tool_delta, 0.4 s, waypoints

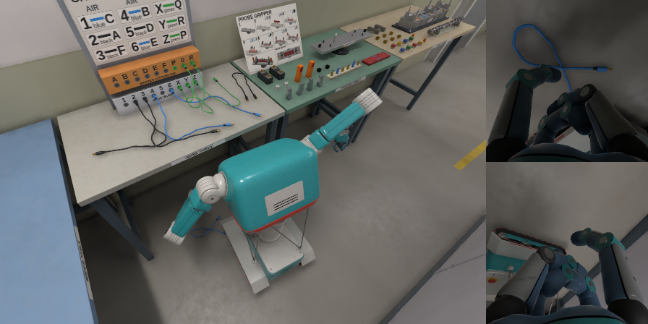R 618 1088 973, 13 96 -25, 26 -27 -92, 0, tips 0 18 95, 15 0 123, 0 -16 67, -15 0 123. L -263 1427 703, 2 100 -3, -28 4 96, 0, tips 0 -18 95, 18 0 123, 0 16 67, -19 0 123. Base. Camera 1597, 1 78 62, 100 -1 0

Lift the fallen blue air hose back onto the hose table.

R500500500t500505489i500500500m500500509r500500500 L436536530504502554500t500494490i500500500m500501509r500500500 B500500500
